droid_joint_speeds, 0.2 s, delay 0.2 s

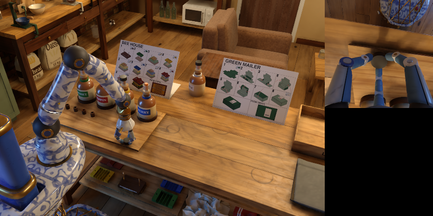R joints 44 24 8 128 -6 27 -100, 358 -213 33, 0 0 -100, 36 93 0, 34, tips 0 -24 146, 22 13 146, -22 13 146. Torso joints 525. Base. Camera -624 -884 1118, 72 34 -60, 43 -90 0

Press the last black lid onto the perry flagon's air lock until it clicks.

[-0.01, -0.29, 0.07, -0.19, 0.10, 0.48, -0.02, 0.86, 0.000, 0.000, 0.000, 0.000, 0.000, 0.000, 0.000, 0.000, 0.000, 0.000, 0.000, 0.000, 0.00]
